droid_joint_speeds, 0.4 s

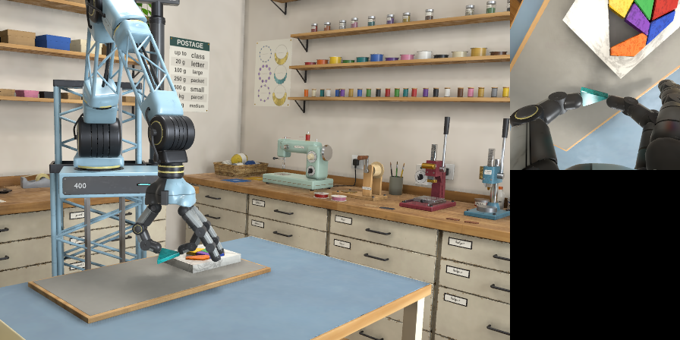R joints -4 35 13 109 -14 37 -43, 671 145 929, 1 1 -100, 35 94 1, 38, tips 0 -32 158, 30 112 166, 0 29 160, -30 112 167. Torso joints 519. Camera 1848 -12 1254, -95 29 -11, 29 96 4

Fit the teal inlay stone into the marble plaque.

[0.21, -0.03, 0.38, 0.14, -0.33, 0.01, -1.07, 0.85, 0.000, 0.000, 0.000, 0.000, 0.000, 0.000, 0.000, 0.000, 0.000, 0.000, 0.000, 0.000, 0.000]
